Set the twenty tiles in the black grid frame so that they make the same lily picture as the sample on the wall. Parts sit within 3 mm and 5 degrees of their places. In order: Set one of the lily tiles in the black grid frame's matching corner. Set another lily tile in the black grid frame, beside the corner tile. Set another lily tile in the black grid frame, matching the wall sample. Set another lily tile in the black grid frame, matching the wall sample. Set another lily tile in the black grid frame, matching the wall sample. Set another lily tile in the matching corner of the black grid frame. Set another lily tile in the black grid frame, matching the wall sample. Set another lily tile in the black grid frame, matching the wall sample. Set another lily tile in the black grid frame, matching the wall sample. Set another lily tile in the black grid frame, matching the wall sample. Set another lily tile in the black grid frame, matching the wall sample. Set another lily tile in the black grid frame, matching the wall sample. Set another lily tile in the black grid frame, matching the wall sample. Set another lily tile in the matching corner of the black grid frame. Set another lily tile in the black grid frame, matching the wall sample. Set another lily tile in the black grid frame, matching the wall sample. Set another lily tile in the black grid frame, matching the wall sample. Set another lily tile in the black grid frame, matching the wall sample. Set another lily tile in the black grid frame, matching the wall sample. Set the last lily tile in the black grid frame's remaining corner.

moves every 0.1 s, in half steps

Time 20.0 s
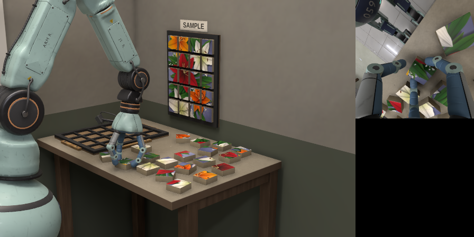C514 R454628618486597483562522575049t500471645i531515646m469514646e426493600

hold
R500494500
R499482502
R497460516502494501500
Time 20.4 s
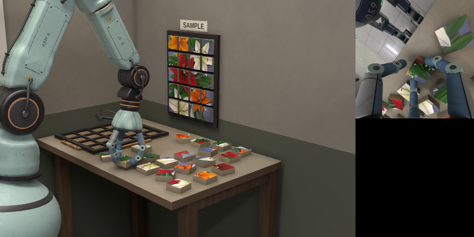C514 R454627618486597483562522575048t500472645i531515646m469514646e425493599

R492442536504484500500
R485448577510466498500
R478466615512450497500
R474480633512442499500
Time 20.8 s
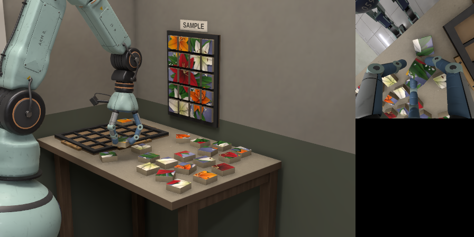C514 R451616638492599486538515591048t500472645i531515646m469514646e418490599

R473486637512440497500
R473490637513440495500
R473494637511442494500
R475498638510444493500
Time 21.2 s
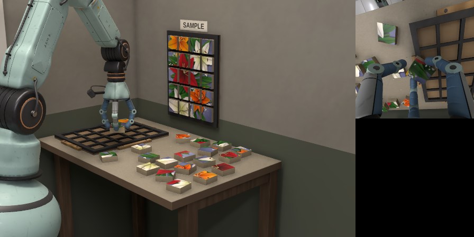C514 R445613668501600492495508600048t500472645i531515646m469514646e418494610

R475502638510446493500
R474504640508446493500
R475506642507450490500
R474510640507454490500
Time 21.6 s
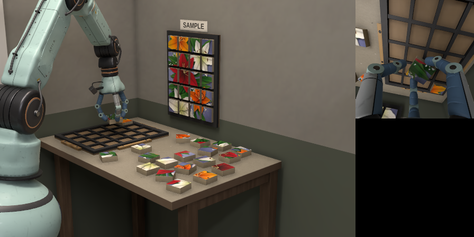C514 R439614699509600498458506590048t500472645i531515646m469514646e416503626

R475514632507458490500
R480520612505464489500
R485524592504472491500
R490522555504484495500
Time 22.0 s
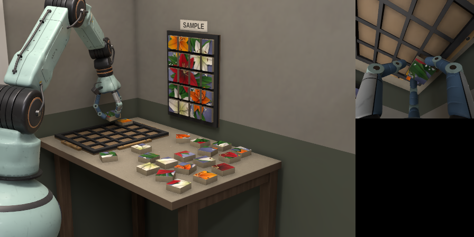C514 R435617720515599503439507579048t500472645i531515646m469514646e413516641

R496516523503492497500
R501508507
R501504503
hold
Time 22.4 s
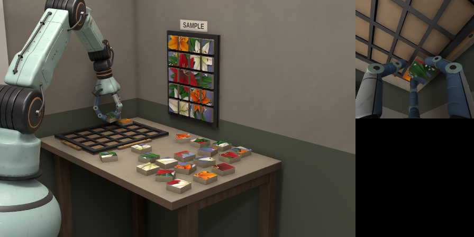C514 R434619723516599505436507577048t500472645i531515646m469514646e413518643

hold
hold
R499512502501500503500
R498524504505500504500
R498526504
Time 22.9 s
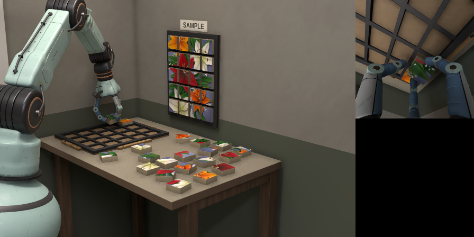C514 R434621723515599506436505577048t500472645i531515646m469514646e413519643

R498522499
R498516499
R501510498
R501506494
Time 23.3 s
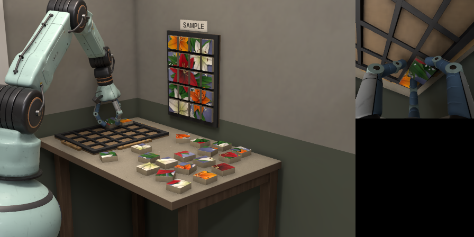C514 R434626723514599507436504577048t500472645i531515646m469514646e414520644

R500504491
R498502495496500498500
R498502499494500495500
Rt500497501i496499499m506500499
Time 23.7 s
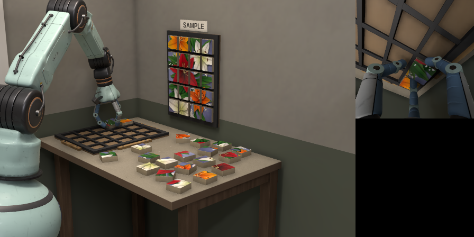C514 R434626722516599505436507577048t500472645i530515646m469515646e413521645

Rt500491501i502503500m500504500
Rt500487501i506506500m496506500
Rt500489501i506506500m495506500
R500502500i506505501m495505500
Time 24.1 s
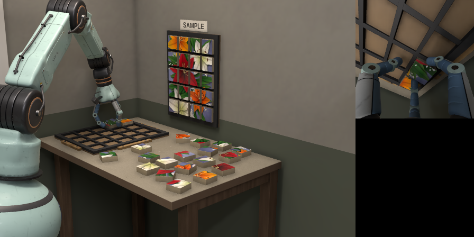C514 R434626722517599504436507577062t500460646i533519646m466519646e413521645

Ri505504501
Ri506504501
hold
Ri506504501
Ri506504501m496502501
hold
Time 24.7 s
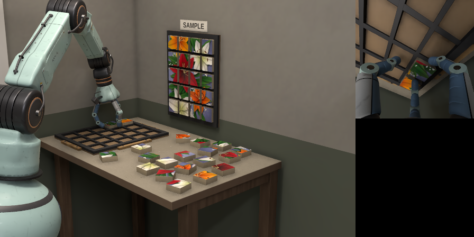C514 R434626722516599504436507577067t500458647i536522646m465521646e413521645

Ri506503501
Ri500499500
R502496501i497498500m496502501
R503486499499502502500t500498500i498498500m494503501
